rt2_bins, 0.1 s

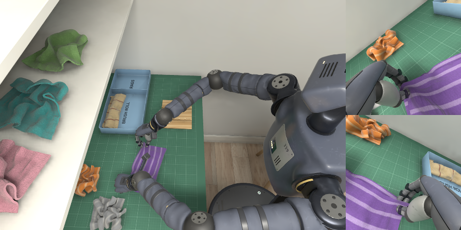R 631 -195 802, -1 18 -98, 98 -20 -5, 6, tips 15 37 124, 24 58 125, 6 58 125, -10 40 63, -21 39 56. L 674 12 801, -8 -16 -98, -98 20 5, 0, tips 15 -41 123, 23 -55 125, 7 -55 124, -10 -42 57, -22 -41 52. Base. Camera 463 447 1840, 3 -63 -78, -100 -4 0

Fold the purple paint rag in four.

0 129 128 128 128 128 128 220 128 128 128 128 128 128 128 128 128 128 128 128 128 128 128 129 128 129 128 128 128 222 128 129 129 128 127 129 128 127 128 128 127 130 127 129 126 128 128 128
